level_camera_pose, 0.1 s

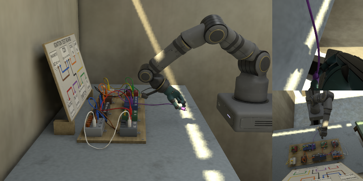R 199 404 1228, 49 70 -51, 65 9 75, 3, tips 15 27 90, 15 48 92, 5 38 52. Base. Camera 470, 0 26 97, 100 -1 0
R550601557549570449565509575003t500500500i500500500m500500500 B500500500

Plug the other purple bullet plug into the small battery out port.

R547593558538580453555521581000t501515492i503486491m500500501
